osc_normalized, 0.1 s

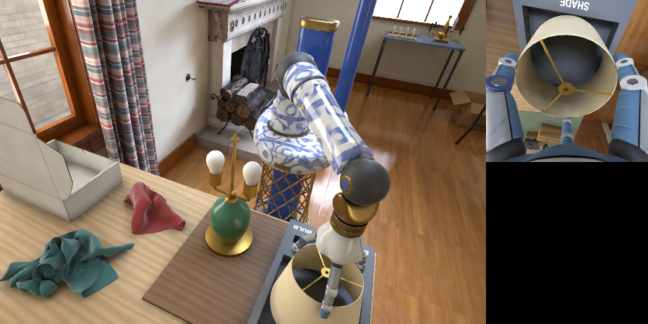R 620 249 170, -1 -1 -100, 37 93 -1, 142, tips 0 -82 146, 70 40 147, -70 40 147. Base. Camera 1039 202 704, -76 -29 -58, -40 91 7

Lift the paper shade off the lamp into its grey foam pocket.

[0.000, 0.001, -0.011, 0.000, 0.000, 0.000, -0.85, 0.000, 0.000, 0.000, 0.000, 0.000, 0.000, 0.000, 0.000, 0.000, 0.000, 0.000, 0.000]
